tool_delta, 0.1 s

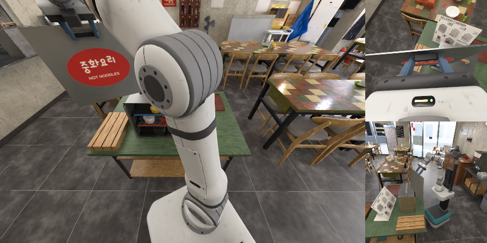R -335 83 506, -29 75 59, 90 0 44, 60. Base. Head -25 45. Camera 713, 0 71 71, 100 0 0

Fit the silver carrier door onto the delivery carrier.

R482556490487500514488 B500500500 E501500
